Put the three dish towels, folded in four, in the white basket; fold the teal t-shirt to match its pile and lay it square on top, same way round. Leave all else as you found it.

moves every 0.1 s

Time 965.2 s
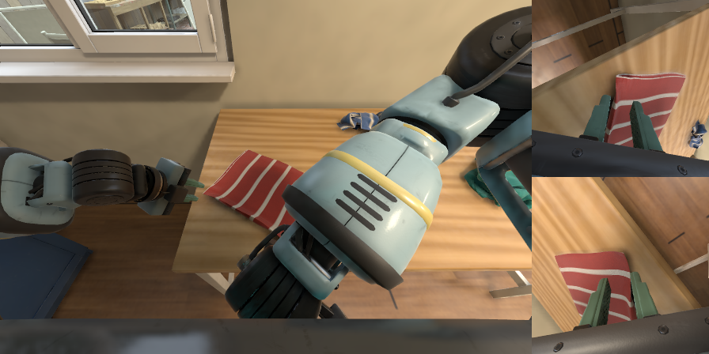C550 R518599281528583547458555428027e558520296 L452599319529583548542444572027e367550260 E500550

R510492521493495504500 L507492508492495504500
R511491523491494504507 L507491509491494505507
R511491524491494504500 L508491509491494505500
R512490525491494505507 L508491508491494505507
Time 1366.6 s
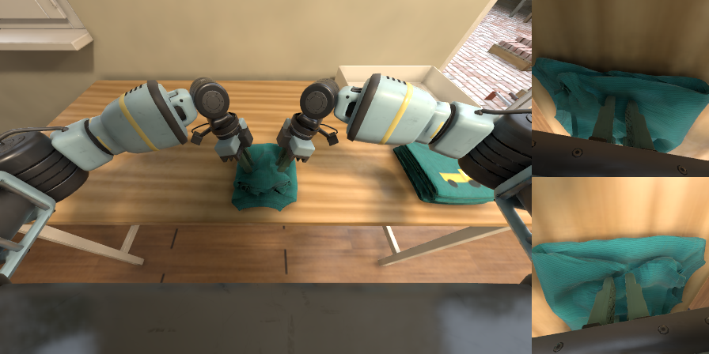C555 R509605329467594489519495402015e592549295 L486604330533594490516505599016e406558291 E500555

R500504500e500498500 L500504500
R500505500 L501505500
R500505500 L501505500
R500506500 L501506500
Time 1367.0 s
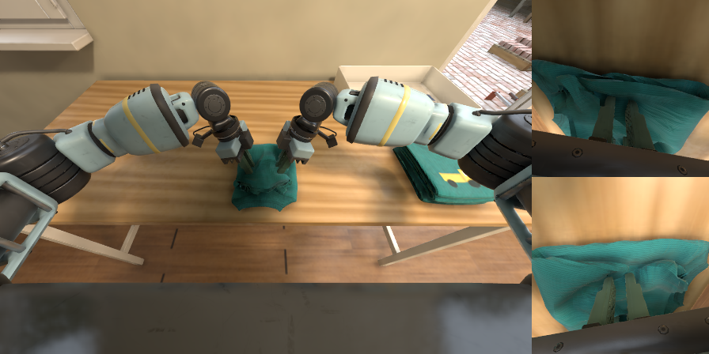C555 R509607329467594489519495402015e592549295 L487606330533594490516505599016e406558291 E500555

R500506500 L500506500
R500499500 L500499500
hold
hold
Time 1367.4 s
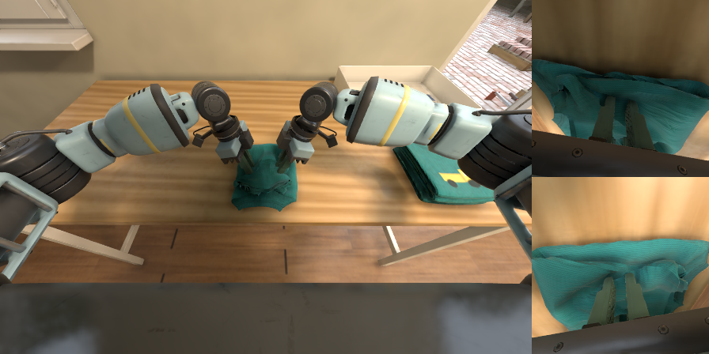C555 R509607329467594489519495402015e592549295 L487606330533594490516505599016e406559291 E500555

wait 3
R500501501
hold
R500501499500500500511 L500501500500500499510
R500501497 L500501498
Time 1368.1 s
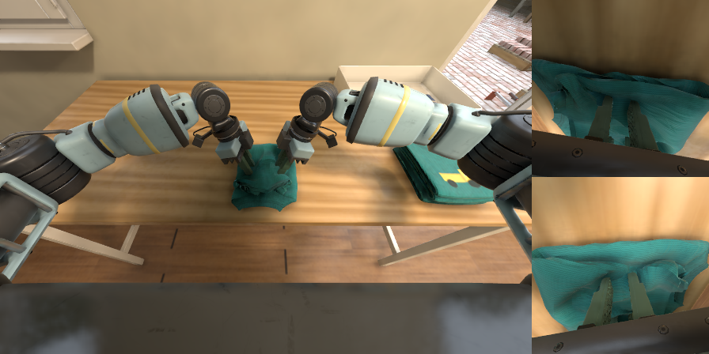C555 R509607329467594489519495402026e592549295 L487606330533594490516505599025e406559291 E500555

R501501496500500500515 L499501495500500500515
R501501495 L499501494
R501501494500500500511 L499501495500500500511
R501501494 L499501495
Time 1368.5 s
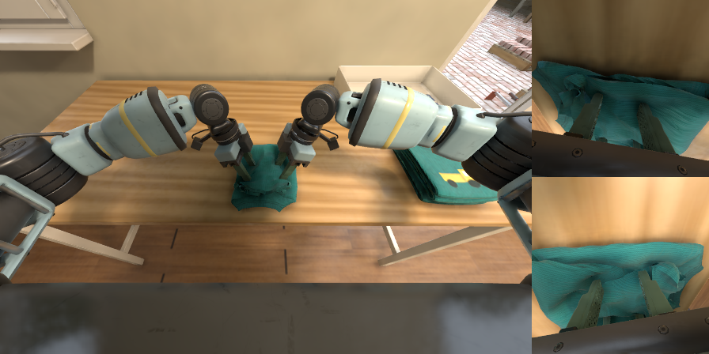C555 R510607327467594489519495402047e594549294 L486606328533594490516505599047e405559290 E500555

R500501494500500500511 L499501494500500500511
R500501494 L499501494
R501500494500500500511 L499501494500500500512
R501501494 L499501494
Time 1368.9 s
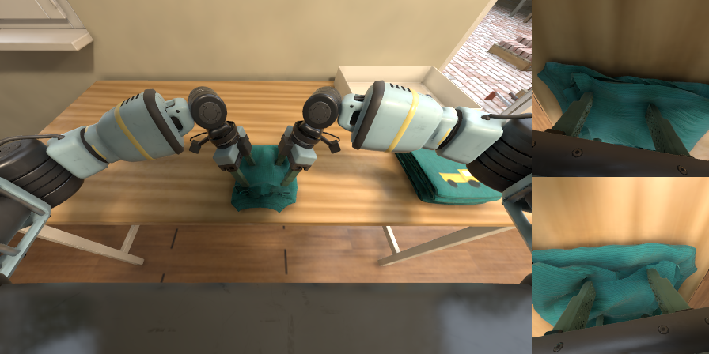C555 R510607324467594489519495402069e595549293 L486607325533594490516505599069e403560289 E500555

R501501494500500500511 L499501494500500500511
R501501494 L499501494
R501500495500500500510 L499501494500500500510
R501501494 L499501494
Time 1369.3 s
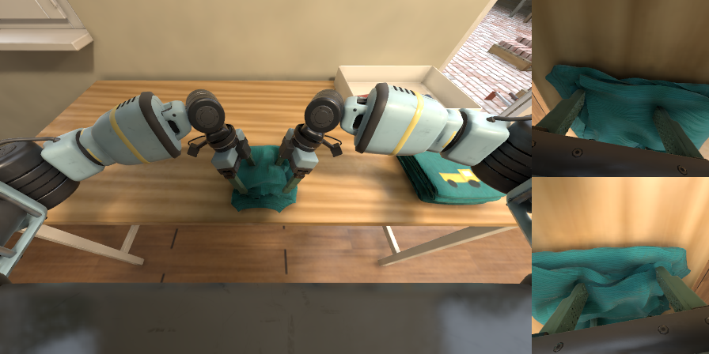C555 R511607322467594489519495402090e597549293 L486607323533594490516504599090e402560288 E500555

R501501495499500500510 L499501495499500500510
R501501494 L499501494
R500500495500500500510 L499501495500500500510
R500501495 L500501494
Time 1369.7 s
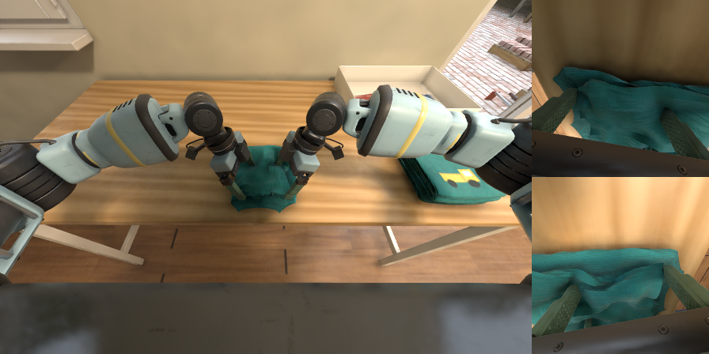C555 R511607319467594489519496402109e598549292 L485607320533594490516504599110e400560288 E500555

R501501495 L500501495
L500501497
hold
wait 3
L500500500
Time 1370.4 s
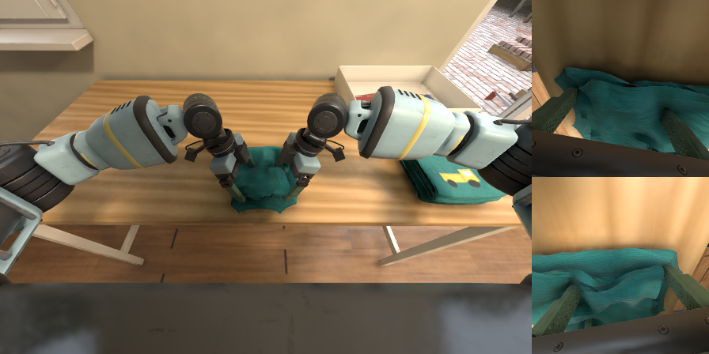C555 R511607318467594489519496402110e599549292 L485607319533594491516504599110e400560287 E500555

R501497500 L499497500
R502493499 L498493500
R502490499 L497490500
R502489500500500500497 L497489499
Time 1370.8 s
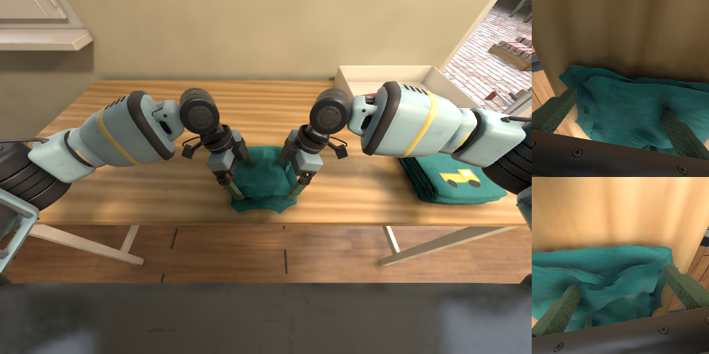C555 R512604318467594489519495402109e599548292 L484603319533594490516505599110e399559287 E500555

R502489498 L496489498500499501500
R503489496500502499485 L496489497500498501484
R502490494501504498500 L496490495501497501500
R501492493503505498487 L495492492503495502470
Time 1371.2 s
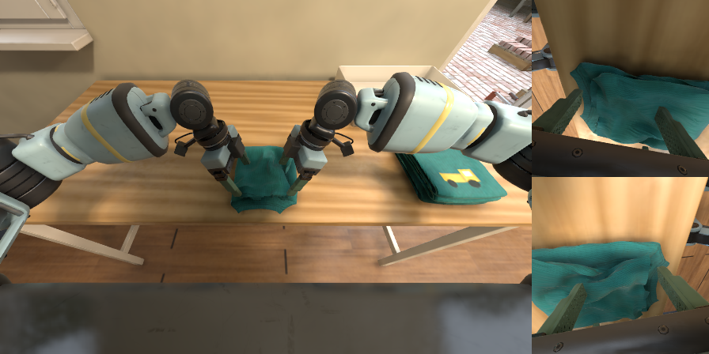C555 R513599316469595492515497401087e601546291 L482599317532594493512504599089e397557287 E500555

R501495491503506498500 L495494491503494502500
R501496490503506498487 L495496490503494502486
R500497490503506498500 L496497490503494502500
R500499491503505498487 L496498490503495502487
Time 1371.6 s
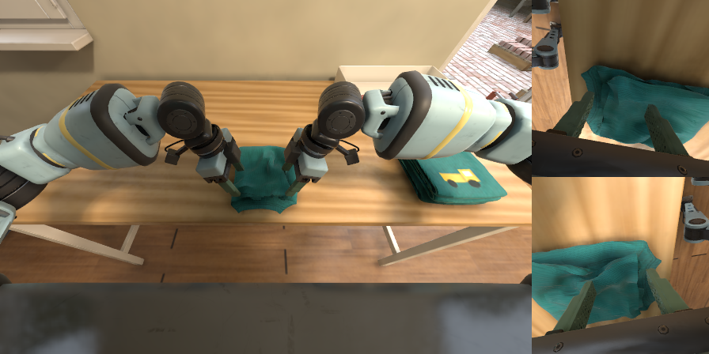C555 R513598312471596500506501400060e603543290 L481597313529596500503499600061e394555285 E500555

R500500491503504499500e502494499 L497500491503496502500
R499501492503504499494 L498501492503497501494
R499501493503503499500 L499502493503497501500
R499502494 L499502495
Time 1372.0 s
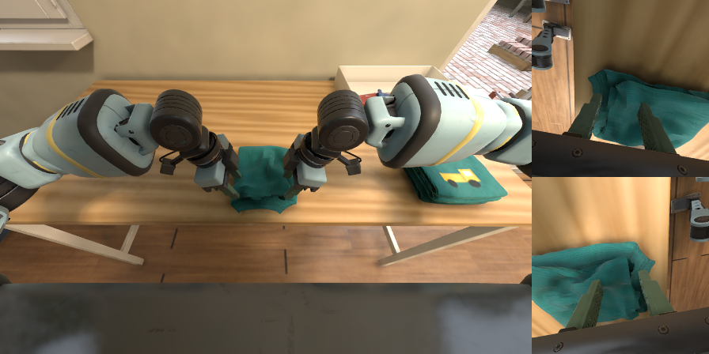C555 R513598309472596505501506400048e603541290 L480597310527596506499494600048e392555284 E500555

R500501497501501500500 L499501497
L499500499500500500500
L500500500
hold
R500501501
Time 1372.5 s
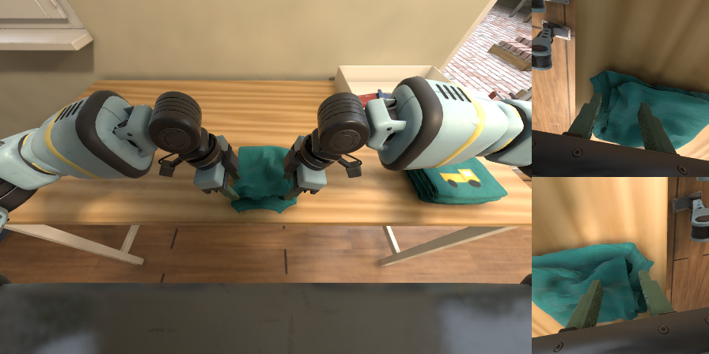C555 R513598308473596506500506400048e604541290 L480598309527596506498494600048e392555284 E500555

R499503501 L501503500
R498505500 L501505500e500499500
R498508501 L502508500
R498510501 L503510501501499500500
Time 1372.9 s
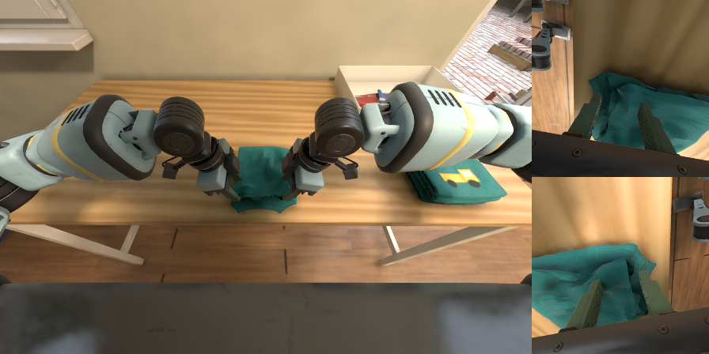C555 R513601309472596506500506400048e603543290 L480600309527596506498494600048e392556284 E500555

R497512501 L504512501
R497511501 L503511501
R498509501 L502509501
R499506501 L502506501
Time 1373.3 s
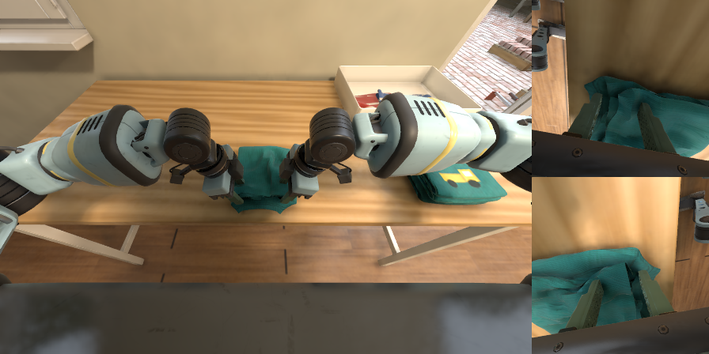C555 R511605309473596506500506400048e602545291 L481605310527596507497493600048e393558284 E500555

L501503500
R500501500
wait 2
R500501500
R500502500 L500501500
